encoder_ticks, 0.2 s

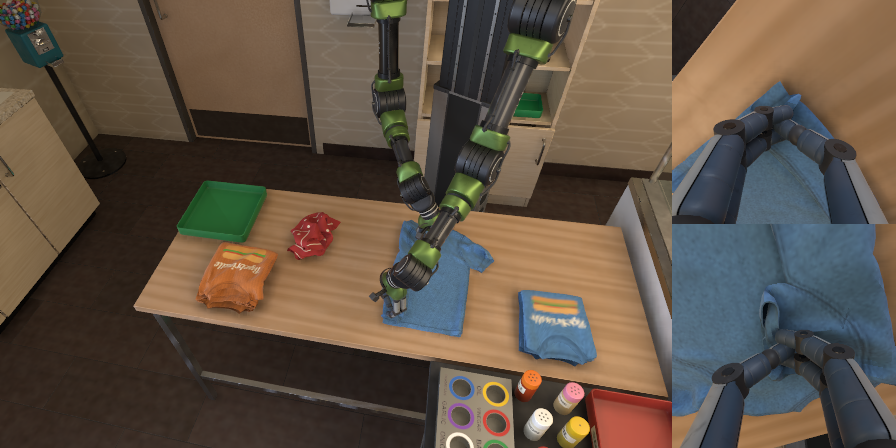R joints -51 0 78 35 -54 119, 306 131 24, 0 0 -100, 11 -99 0, 0, tips 0 2 141, 12 0 144, -12 -1 144. L joints 2 25 45 35 -80 60, 591 185 26, 11 6 -99, -28 -95 -9, 0, tips 0 -2 141, 12 0 144, -12 0 144. Torso joints 787. Base. Camera 1204 587 1190, -49 -48 -73, -65 75 -6
1473,2047,2939,2445,1439,3404,0,0,2,141,12,0,144,-12,-1,144,2071,2338,2554,2445,1138,2730,0,0,-2,141,12,0,144,-12,0,144,787,0,0,2048

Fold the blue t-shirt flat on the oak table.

1448,2074,2908,2438,1456,3425,0,0,23,126,12,-17,134,-12,-19,133,2090,2354,2528,2438,1145,2708,0,0,-22,126,12,18,134,-12,17,134,787,0,0,2048
